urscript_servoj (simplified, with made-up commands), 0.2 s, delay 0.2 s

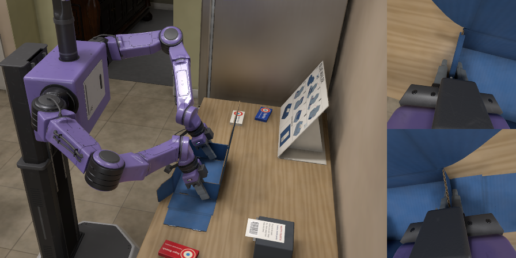R joints 80 44 78 106 -107 -77 99, 544 -152 19, 44 -2 -90, -4 -100 0, 7. L joints 102 20 52 101 -100 -71 112, 549 90 26, 49 13 -86, 0 -99 -14, 23. Torso joints 736. Base. Camera 623 -1311 1031, -9 84 -54, 99 13 3
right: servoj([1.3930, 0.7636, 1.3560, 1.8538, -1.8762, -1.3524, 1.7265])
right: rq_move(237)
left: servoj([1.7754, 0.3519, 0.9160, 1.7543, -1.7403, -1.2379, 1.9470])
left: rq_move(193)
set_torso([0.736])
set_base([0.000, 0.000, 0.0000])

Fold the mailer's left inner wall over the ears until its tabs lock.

right: servoj([1.4426, 0.7040, 1.3678, 1.8414, -1.7133, -1.4286, 1.7451])
right: rq_move(158)
left: servoj([1.7477, 0.3167, 0.8976, 1.7169, -1.7533, -1.2543, 1.9849])
left: rq_move(209)
set_torso([0.735])
set_base([0.000, 0.000, -0.0006])
